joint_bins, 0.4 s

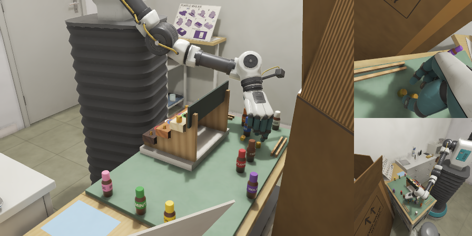R joints 33 -4 45 -41 -65 77, 577 -277 57, -1 0 -100, 47 -88 0, 12, tips 15 28 124, 15 66 125, 7 43 74, -10 40 66, -21 39 60. Torso joints 450. Base. Camera 577 -1140 513, -27 86 -43, 95 30 0

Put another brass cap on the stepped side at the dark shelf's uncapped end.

128 128 125 128 131 130 32 128 128 128 128 128 128 128 128 128 128 128 128 128 128 128 128 128 128 128
